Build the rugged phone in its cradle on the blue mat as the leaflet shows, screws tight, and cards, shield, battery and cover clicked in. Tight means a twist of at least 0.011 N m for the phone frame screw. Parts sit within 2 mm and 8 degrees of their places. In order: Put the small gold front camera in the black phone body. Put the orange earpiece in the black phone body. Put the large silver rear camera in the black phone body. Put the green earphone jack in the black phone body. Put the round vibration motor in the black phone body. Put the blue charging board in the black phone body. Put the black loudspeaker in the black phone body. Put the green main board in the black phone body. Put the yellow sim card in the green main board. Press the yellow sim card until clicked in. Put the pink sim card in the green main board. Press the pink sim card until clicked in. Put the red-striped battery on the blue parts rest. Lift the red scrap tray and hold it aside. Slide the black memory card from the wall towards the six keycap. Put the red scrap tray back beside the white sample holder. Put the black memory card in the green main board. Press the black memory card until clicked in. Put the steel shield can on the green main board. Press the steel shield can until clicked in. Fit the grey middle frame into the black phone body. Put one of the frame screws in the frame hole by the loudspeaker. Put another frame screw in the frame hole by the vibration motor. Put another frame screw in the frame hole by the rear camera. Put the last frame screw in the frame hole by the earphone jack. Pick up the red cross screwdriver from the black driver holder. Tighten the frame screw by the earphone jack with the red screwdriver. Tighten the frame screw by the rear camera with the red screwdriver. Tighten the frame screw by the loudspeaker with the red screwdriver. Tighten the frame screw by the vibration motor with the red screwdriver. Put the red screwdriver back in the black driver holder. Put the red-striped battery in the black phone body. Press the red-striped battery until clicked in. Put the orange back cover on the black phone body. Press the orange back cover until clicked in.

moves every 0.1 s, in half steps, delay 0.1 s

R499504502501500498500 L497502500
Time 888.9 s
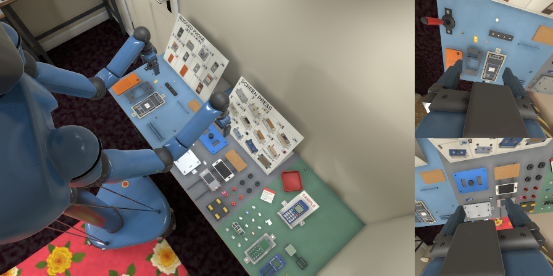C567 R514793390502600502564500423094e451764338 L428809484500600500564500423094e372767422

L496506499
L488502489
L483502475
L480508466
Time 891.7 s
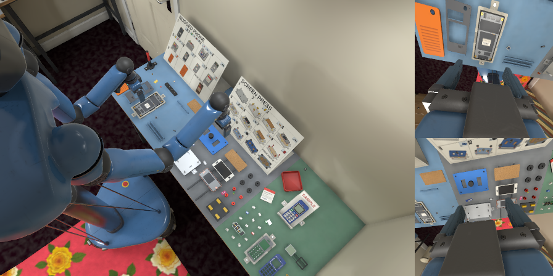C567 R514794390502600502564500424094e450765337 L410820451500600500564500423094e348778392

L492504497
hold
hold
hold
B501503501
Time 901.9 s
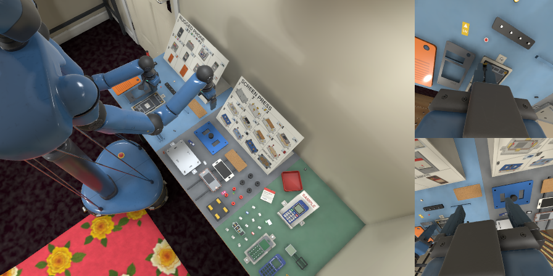C567 R500815437503600502561500421094e435786387 L426846472500600501577501437008e345799447

L502524475500526500500
L498518492500510500500
L497512498
hold
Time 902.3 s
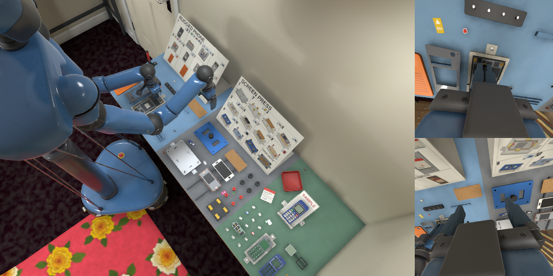C567 R500815437503600502561500421094e435786387 L428851466500600500562500421008e345799446

hold
hold
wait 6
L498506499
L497512498
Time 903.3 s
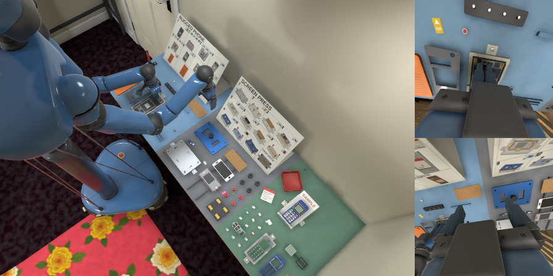C567 R500815437503600502561500421094e435786387 L428851467500600500562500421008e345799446

L498514496
L498512496
hold
hold
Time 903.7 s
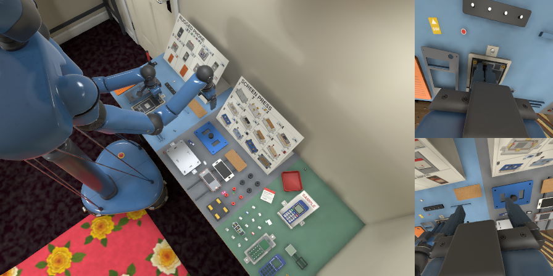C567 R500815437503600502561500421094e435786387 L428854466500600500562500421008e345799446

L497502498500500500504
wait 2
L497496498
L498490499
L499488497
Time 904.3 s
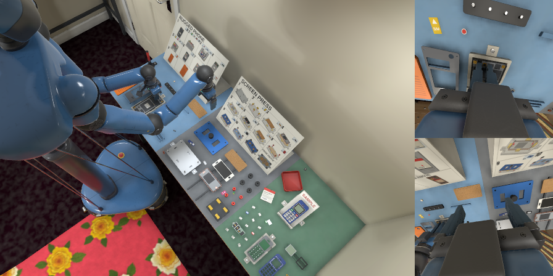C567 R500815437503600502561500421094e435786387 L428853467500600500562500421012e345799446

L498490496
L498494496
hold
hold
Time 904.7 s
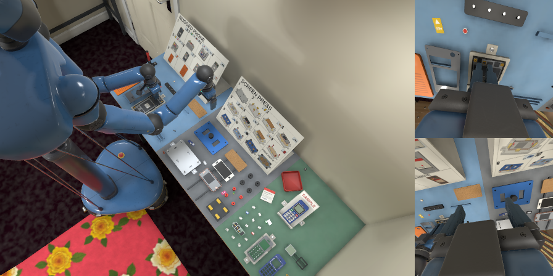C567 R500815437503600502561500421094e435786387 L428851467500600500562500421012e345799446

hold
R494506494500506500460 L496488499
R488512489499514502460 L488472504
R479524481499528502460 L470472516500492500500
R471536476500540500500 L448480530500484500500
